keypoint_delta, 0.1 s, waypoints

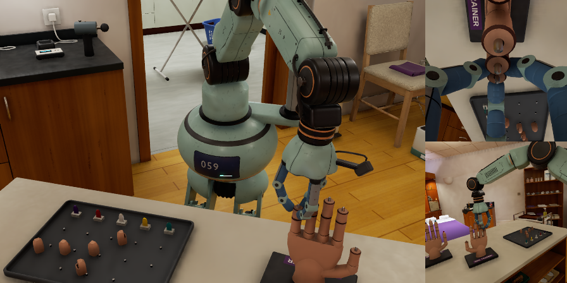R 166 490 650, -6 100 3, -79 -3 -61, 13, tips 0 -14 145, 13 7 146, -13 8 146. Base. Camera 684, 1 48 88, 100 -1 0

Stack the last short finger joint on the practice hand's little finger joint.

R501500501488500490509500506t500507497i491496496m511494494 B500500500
